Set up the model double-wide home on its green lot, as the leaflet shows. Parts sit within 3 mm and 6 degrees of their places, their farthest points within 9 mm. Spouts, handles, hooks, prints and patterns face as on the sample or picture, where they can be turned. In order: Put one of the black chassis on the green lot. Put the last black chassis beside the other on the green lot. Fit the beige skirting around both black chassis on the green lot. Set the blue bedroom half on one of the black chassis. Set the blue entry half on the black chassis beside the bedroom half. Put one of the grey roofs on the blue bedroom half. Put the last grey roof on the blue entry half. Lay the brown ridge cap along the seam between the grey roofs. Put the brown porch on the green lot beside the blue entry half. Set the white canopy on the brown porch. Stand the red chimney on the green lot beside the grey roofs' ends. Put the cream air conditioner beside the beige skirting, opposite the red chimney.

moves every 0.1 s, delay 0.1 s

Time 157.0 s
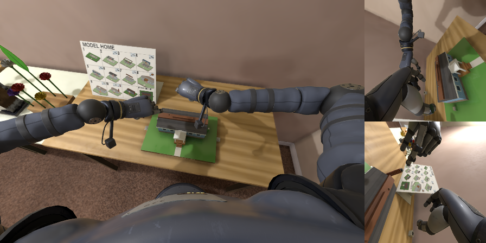C560 R501620354495580560414465538022t515520624i515572626m506543574r490540566l479539560e602573303 L465618328518586548404527487043t515493624i515414625m506457574r490460566l479461559e368566260

R476505501489516515500t500506499i500494499m500500499r500500499l500500499e476522506 L455477515494486483500
R476506501488514516500t499499500i499503500m500500501r500500501l500500501e477519505 L455478513497485481500
R477506501488513516500l500500501 L456480510498485480500
R477506501488513516500t500498501 L456481510500485481500
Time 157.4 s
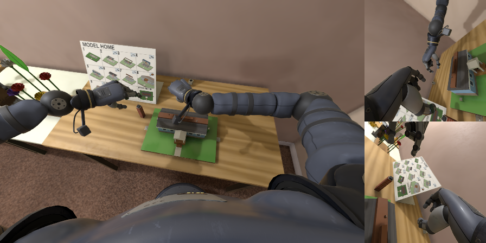C560 R489623354488588547436457564015t515525624i515567625m506543573r490540566l479539559e591582306 L446607335530584545419547465043t515493624i515414625m506457574r490460566l479461559e363561246

R477507501488512516500 L456481509501486481500
R479507501488512516500 L458481508502487483500
R481507501489511515500 L464483506502490486500
R481506501490510513500 L469484505502493489500
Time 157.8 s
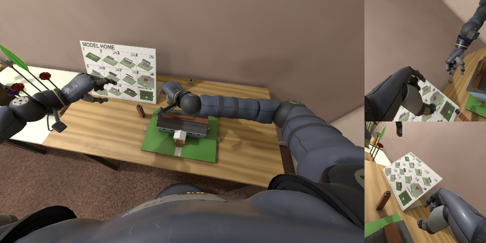C560 R479626354474591533461459582019t515522624i515571625m506543574r490540567l479539560e582592305 L427598339541574553444567450043t515493624i515414625m506457574r490460566l479461559e361564232

R480507501489510514500e480515496 L475486505501495492500
R478508501488512516500e478516494 L481489504501496495500
R476509501488513517500e475520491 L488494503501498497500
R475509501488514517500e473521489 L496498501
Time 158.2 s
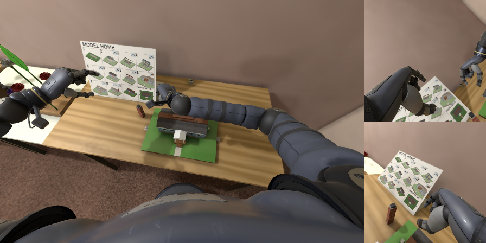C560 R469629354458588523484468593019t515523625i515571625m506543574r490540567l479539560e573599303 L415592341545567558458574447043t515493624i515414625m506457574r490460566l479461559e362568226

R475509501489515517500e471520487 L500499500
R475509500490516516500
R476510500491517515500
R476510500492517515500
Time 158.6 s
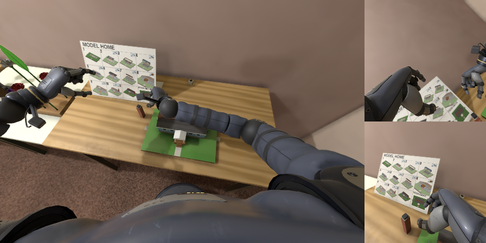C560 R457633354441578520513485598019t515523625i515571625m506543574r490540567l479539560e560608297 L414591342546567559459575447043t515493624i515414625m506457574r490460566l479461559e362569226

R477509499495516513500
R479507499498514510500
R483506499499510508500e477503492
R488505500500507505500e486499499
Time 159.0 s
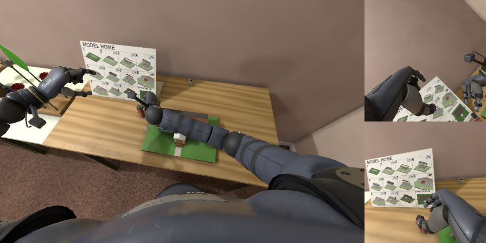C560 R447637355432568529537498593019t515523625i515571625m506543574r490540567l479539560e545615289 L414591342546567559459574447043t515493624i515414625m506457574r490460566l479461559e362569226

R493503500501504503500e492499500
hold
hold
hold
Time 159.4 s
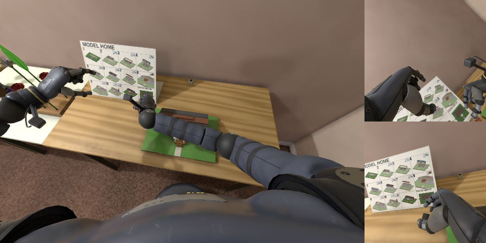C560 R443638355431564534544500590019t515523625i515571625m506543574r490540567l479539560e541614289 L414591342546567559459575448043t515493624i515414625m506457574r490460566l479461559e362569226

hold
R500505501
R500512501e502497504
R501517500e503495507
R502518501500499499500e502498503
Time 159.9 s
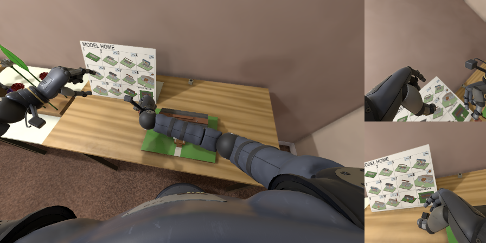C560 R443641355431564533544500590019t515523625i515571625m506543574r490540567l479539560e541614290 L414591342546567559459575448043t515493624i515414625m506457574r490460566l479461559e362569226

R501515500e500501499
R500511499
R500505499
hold
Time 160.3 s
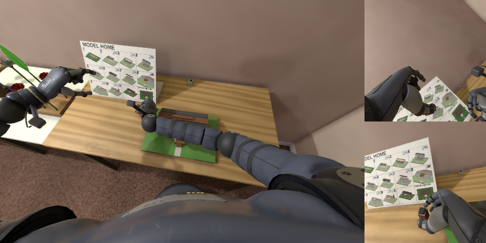C560 R443647355431564533543500590019t515523625i515571625m506543574r490540567l479539560e541614290 L414591342546567559459574447043t515493624i515414625m506457574r490460566l479461559e362569226

hold
Rt500505500i500497500
Rt500506500i500496500
Rt500506500i500496500
R500500500t500505500i500496500
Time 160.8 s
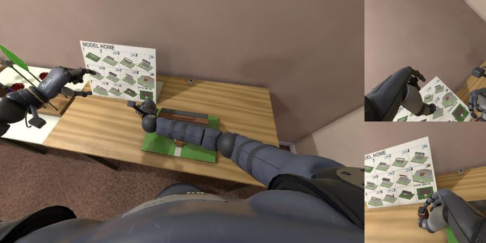C560 R443648355431564533543500590015t515526625i515569625m506543574r490540567l479539560e541614290 L414591342546567559459575448043t515493624i515414625m506457574r490460566l479461559e362569226

Rt500504500i500496500
Rt500504500i500496500
Rt500500499i500495500
Rt500505499i500496499m500500499r500500499l500500499
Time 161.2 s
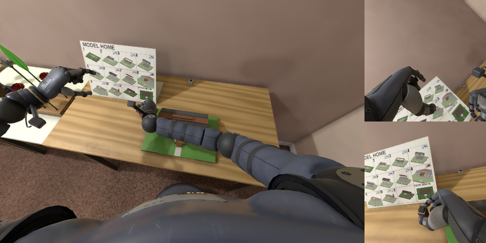C560 R443648355431564533543500590009t515531625i515566626m506543574r490540567l479539560e541614290 L414591342546567559459575448043t515493624i515414625m506457574r490460566l479461559e362569226

Rt501511497i502491497m500500497r500500497l500500497
Rt501516495i502488496l501500497
Rm500500497r500500497
Ri502487496m500500497r500500497l501501498
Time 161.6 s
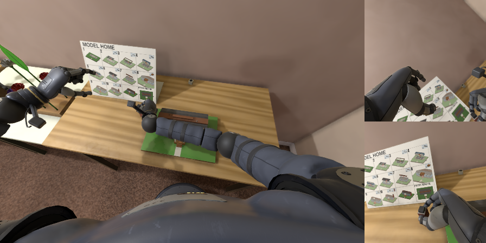C560 R443648355431565533543500590007t515532624i516564625m506543572r490540564l479539557e541614290 L414591342546567559459575448043t515493624i515414625m506457574r490460566l479461559e362569226

Rt502514496m500500497l501500498
Rm500500497r500500497l500500498
Rm500500497r500500497l500500498
R500499500
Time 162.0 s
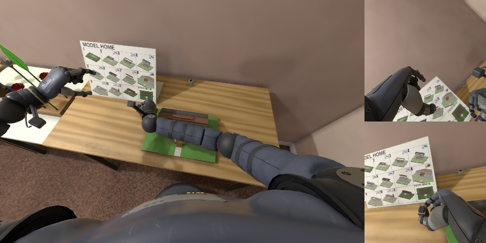C560 R443648355431565533543500590006t515532624i516564625m506544568r491540561l479540555e541614290 L414591342546567559459575448043t515493624i515414625m506457574r490460566l479461559e362569226

R500494500m500500497r500501497l500501498
R500488500
R501486500
R501486500m500501498r499501499l500501498
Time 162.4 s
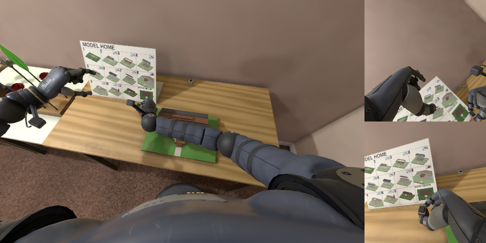C560 R443645355431564533543500590006t515532624i516564625m507544565r491541558l479541553e541614290 L414591342546567559459575448043t515493624i515414625m506457574r490460566l479461559e362569226

R501491500
hold
Rr500501499
hold
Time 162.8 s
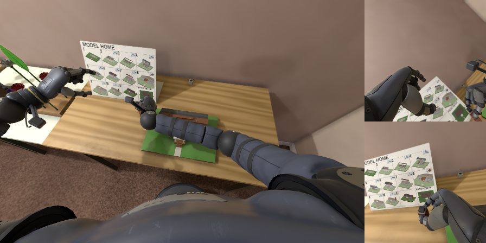C560 R443641355431565533543500590007t515532624i516564625m507545563r490542557l478542551e542613291 L414591342546567559459575448043t515493624i515414625m506457574r490460566l479461559e362569226

R500498500
R500492500
R500484500e501495506
R500472500e501493509
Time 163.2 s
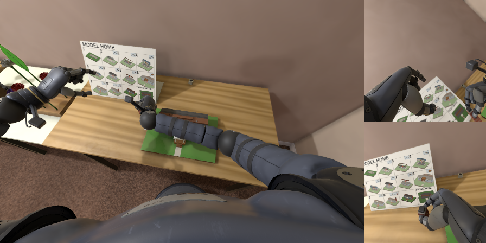C560 R443640355431565533543500590007t515532624i516564625m507545563r490542556l478542551e542613291 L414591342546567559459575448043t515493624i515414625m506457574r490460566l479461559e362569226

R500463500e500492510
R500460500t503514496r500501500e499491511
R500463500e498490510
R500471500e497492508
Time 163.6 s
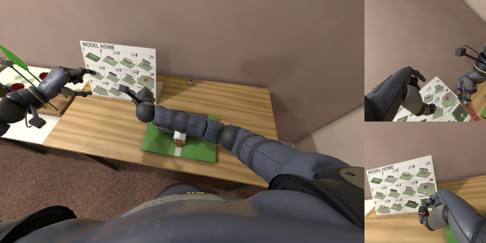C560 R443626355431565533543500590007t515532624i516564625m507545563r490542556l478542551e542610295 L414591342546567559459575447043t515493624i515414625m506457574r490460566l479461559e362569226

R500481499e498495505
R500490500e499497503
hold
hold
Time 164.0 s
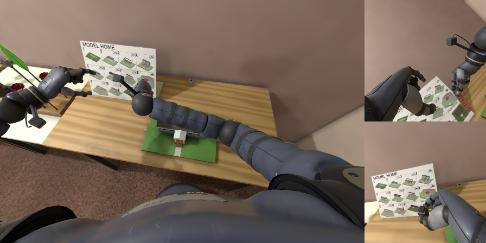C560 R443616355431565533543500590007t516532624i516564625m507545563r490543556l478542551e541607298 L414591342546567559459575447043t515493624i515414625m506457574r490460566l479461559e362569226

hold
B500500499
B500500493
B500500480
R502500500 B500500465
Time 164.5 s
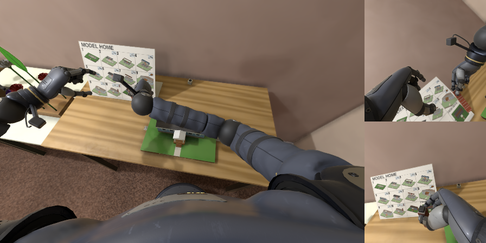C560 R443616355431565533543500590007t516532624i516564625m507545563r490543556l478542551e541607298 L414591342546567559459575448043t515493624i515414625m506457574r490460566l479461559e362569225

L502500501 B500500452
L503500502 B500500442
R502500501 B500500434
R501500500500501501500 B500500430
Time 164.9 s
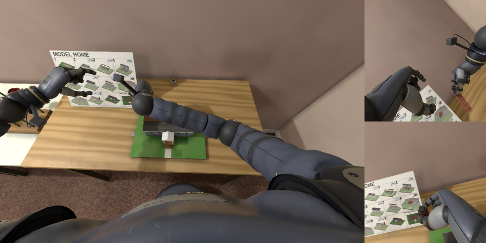C560 R443616355431565533543500590007t516532624i516564625m507545563r490543556l478542551e539607299 L414591342546567559459575448043t515493624i515414625m506457574r490460566l479461559e362569223

B500500428
R501499499500500500500 B500500429
R501499500 B500500433
B500500440
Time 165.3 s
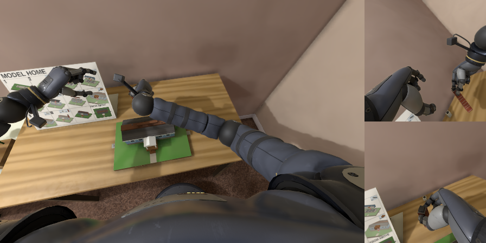C560 R444617355431564533543500590007t516532624i516564625m507545563r490543556l478542551e539607299 L414591342546567559459574447043t515493624i515414625m506457574r490460566l479461559e362569223

B500500450
R499499499 B500500461
B500500474
R498499499 L499500498 B500500489
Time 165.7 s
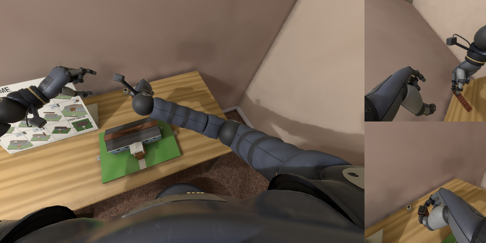C560 R443616355431564533543500590007t516532624i516564625m507545563r490543556l478542551e540607298 L414591342546567559459574447043t515493624i515414625m506457574r490460566l479461559e362569225

R498500499 L498500498
hold
hold
hold
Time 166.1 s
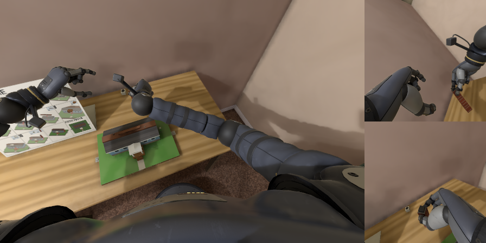C560 R443616355431564533543500590007t516532624i516564625m507545563r490543556l478542551e541607298 L414591342546567559459575448043t515493624i515414625m506457574r490460566l479461559e362569226

hold
R501501500 L501501500
R500506500e500506500 L500506500e500506500
R500513500e500514500 L500514500e500514500
